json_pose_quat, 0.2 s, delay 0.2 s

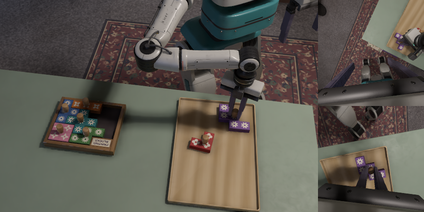R 395 -226 45, 0 0 -100, 80 60 0, 21. L 345 14 282, 0 0 -100, 0 -100 0, 128. Base. Camera 1021 -834 1098, -57 28 -77, 44 90 0
{"right": {"position": [0.395, -0.226, 0.045], "rotation": [0.001, 0.449, 0.894, 0.000], "gripper": 0.021}, "left": {"position": [0.345, 0.014, 0.282], "rotation": [0.000, 1.000, 0.000, 0.000], "gripper": 0.128}, "base": [0.000, 0.000, 0.000]}

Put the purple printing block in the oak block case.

{"right": {"position": [0.392, -0.234, 0.098], "rotation": [-0.001, 0.443, 0.896, -0.001], "gripper": 0.000}}
